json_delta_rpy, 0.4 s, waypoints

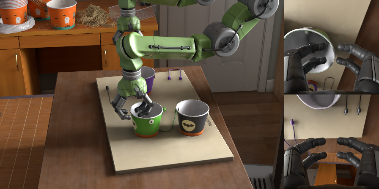R 599 -17 144, -1 4 -100, 96 29 0, 22, tips 18 -19 131, 18 19 130, -18 19 130, -18 -19 130. L 527 407 93, 0 0 -100, 91 42 0, 22, tips 18 19 130, 18 -19 130, -18 -19 130, -18 19 130. Base. Camera 326 1742 924, 11 -87 -49, -99 -12 -1

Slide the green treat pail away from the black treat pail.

{"right": {"position": {"x": 0.0, "y": 0.1, "z": 0.0}, "thumb": {"thumb_x": 0.0, "thumb_y": -0.8, "thumb_z": -0.6}, "index": {"index_x": 0.0, "index_y": -0.3, "index_z": 0.2}, "middle": {"middle_x": 0.0, "middle_y": -0.3, "middle_z": 0.2}, "ring": {"ring_x": 0.0, "ring_y": -0.1, "ring_z": 0.0}}, "left": {"position": {"x": 0.1, "y": 0.3, "z": -0.3}, "rotation": {"roll": 0.1, "pitch": -0.1, "yaw": 0.0}, "grip": 0.09, "thumb": {"thumb_x": 0.0, "thumb_y": -6.0, "thumb_z": 0.0}, "index": {"index_x": 0.0, "index_y": 5.0, "index_z": 0.0}, "middle": {"middle_x": 0.0, "middle_y": 5.0, "middle_z": 0.0}, "ring": {"ring_x": 0.0, "ring_y": -5.0, "ring_z": 0.0}}}
